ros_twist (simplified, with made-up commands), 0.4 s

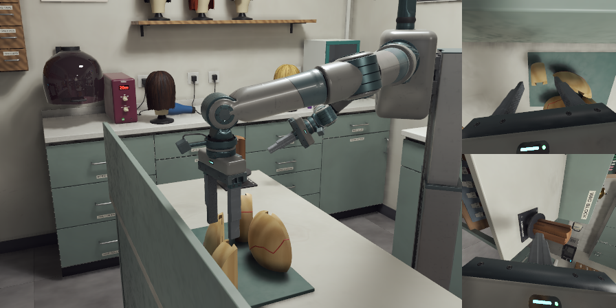R 518 35 140, 77 39 -50, 45 23 87, 0. L 418 876 200, 0 -1 -100, 78 -63 0, 82. Base. Camera 94 1742 635, 32 -91 -28, -94 -33 -1

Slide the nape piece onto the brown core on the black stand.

right_twist: {linear: {x: 0.000, y: 0.000, z: 0.000}, angular: {x: 0.00, y: 0.00, z: 0.00}}
right_gripper: {position: 0.000}
left_twist: {linear: {x: 0.000, y: 0.000, z: -0.010}, angular: {x: 0.00, y: 0.00, z: 0.00}}
left_gripper: {position: 0.082}
cmd_vel: {linear: {x: 0.000, y: 0.000}, angular: {z: 0.000}}
